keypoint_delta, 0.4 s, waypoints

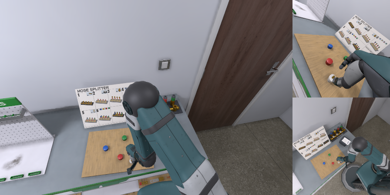R -89 836 315, -11 99 -5, -52 -2 85, 20, tips 15 22 124, 15 71 125, 7 43 74. Base. Camera 928, 0 72 69, 100 0 0

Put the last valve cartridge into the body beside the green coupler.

R500548499504500496499500504t500500500i500500500m500500500 B500500500
